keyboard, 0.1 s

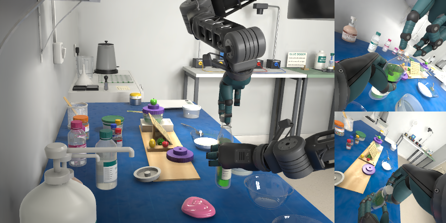R 165 239 884, 0 100 0, 6 0 100, 23, tips 14 23 125, 24 61 125, 6 61 125, -10 43 55. L 170 345 882, -8 44 89, 100 6 6, 33, tips 15 -24 124, 22 -72 125, 5 -73 125, -12 -71 122. Base. Camera 433, 1 25 97, 100 -3 0

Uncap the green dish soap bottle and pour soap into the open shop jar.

R> a2 r11 w9 x15 L> x15
